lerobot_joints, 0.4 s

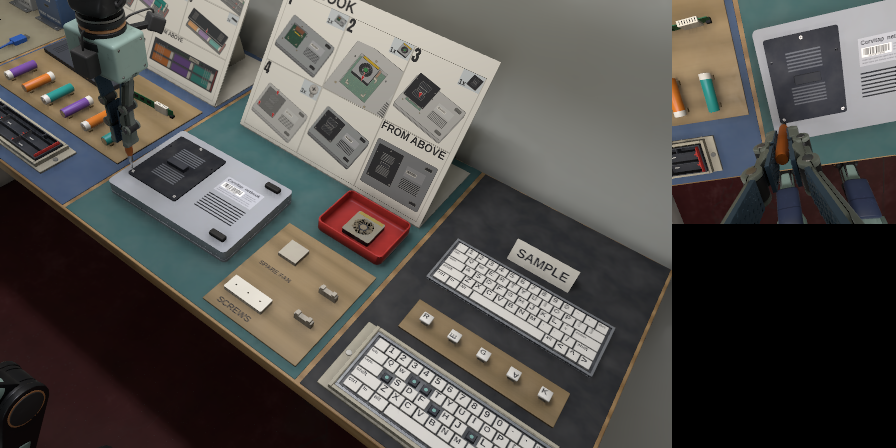R joints -5 27 7 115 -4 39 8, 456 83 118, -1 1 -100, 11 -99 -1, 11. Torso joints 371. Base. Camera 21 -596 739, 59 35 -73, 59 -80 9
{"j1.pos": -5.1, "j2.pos": 26.7, "j3.pos": 6.6, "j4.pos": 114.9, "j5.pos": -3.9, "j6.pos": 39.1, "j7.pos": 8.1, "grip.pos": 8, "t1.pos": 370.9, "forward.pos": 0.0, "left.pos": 0.0, "turn_left.pos": 0.0}

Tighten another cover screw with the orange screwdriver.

{"j1.pos": 5.7, "j2.pos": 28.4, "j3.pos": 19.5, "j4.pos": 114.2, "j5.pos": -13.8, "j6.pos": 40.6, "j7.pos": -39.0, "grip.pos": 4, "t1.pos": 370.9, "forward.pos": -0.2, "left.pos": 0.1, "turn_left.pos": 0.0}
